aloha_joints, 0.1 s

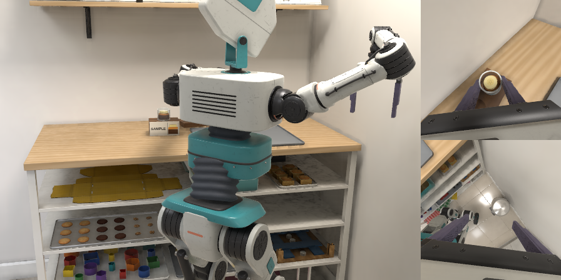R joints 2 119 19 108 125 -98 25, 340 -399 234, 0 0 -100, 0 -100 0, 128. L joints 94 31 -109 33 -79 47 9, 783 416 65, 61 6 -79, 11 -99 0, 59. Torso joints 315. Base. Camera -1274 -777 560, 81 53 -27, 55 -84 1
[1.649, 0.537, -1.907, 0.574, -1.380, 0.812, 0.160, 0.46, 0.028, 2.085, 0.328, 1.878, 2.174, -1.715, 0.432, 1.00, 0.315, 0.000, 0.000, 0.000]

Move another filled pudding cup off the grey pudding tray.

[1.635, 0.532, -1.905, 0.561, -1.380, 0.800, 0.154, 0.40, 0.028, 2.084, 0.328, 1.878, 2.174, -1.715, 0.432, 1.00, 0.315, 0.000, 0.000, 0.000]
